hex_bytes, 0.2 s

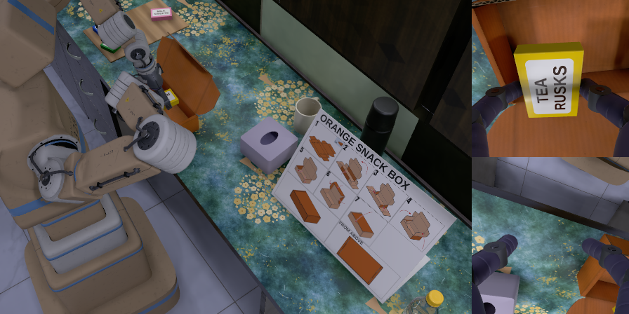R -187 1047 788, 9 99 11, -79 0 61, 63, tips 0 -40 146, 0 39 147. L -222 1081 1027, 17 98 11, -52 0 85, 50, tips 0 34 146, 0 -32 146. Base. Camera 2006, 0 80 60, 100 0 0

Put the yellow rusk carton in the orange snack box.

7F58387F180A8017FF7FC80080080080080080080A8357F980A7FD7FEB95800800800800800800800800800
